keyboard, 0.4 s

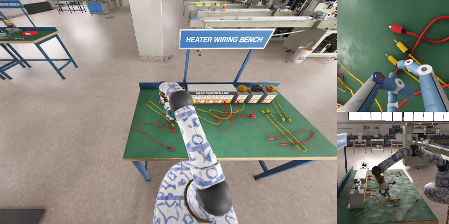R 52 669 532, 34 88 -33, -62 48 63, 29, tips 0 29 102, 17 10 146, -16 9 146. Base. Head 0 49. Camera 711, 0 75 66, 100 0 0

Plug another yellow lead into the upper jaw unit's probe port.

> d13 f21 s12 e2 x1
